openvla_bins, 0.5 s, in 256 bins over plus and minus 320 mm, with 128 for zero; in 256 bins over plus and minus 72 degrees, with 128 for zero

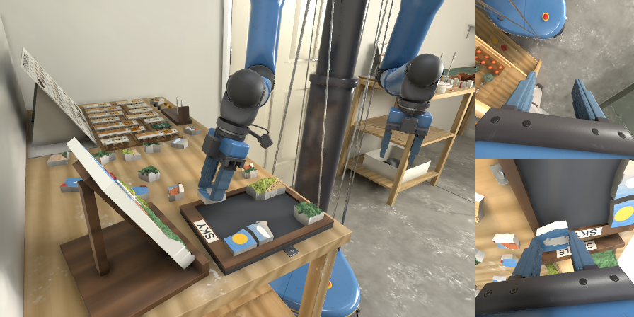R -57 65 640, -33 91 25, 53 40 -75, 45. L 431 -10 802, -5 89 44, 91 22 -35, 60. Base. Camera 416, 5 -90 -44

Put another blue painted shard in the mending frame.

128 137 132 128 128 128 95 128 128 128 128 128 128 162 128 128 128
